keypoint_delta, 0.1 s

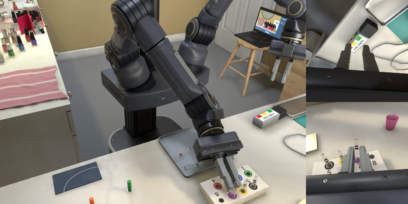R 191 498 385, 25 35 -90, -96 0 -26, 10. L 430 426 759, -17 94 -30, 87 0 -49, 22. Camera 558, 0 57 82, 100 -1 0

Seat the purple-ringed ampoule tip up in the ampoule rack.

R500506500495500499504500502 L500500500
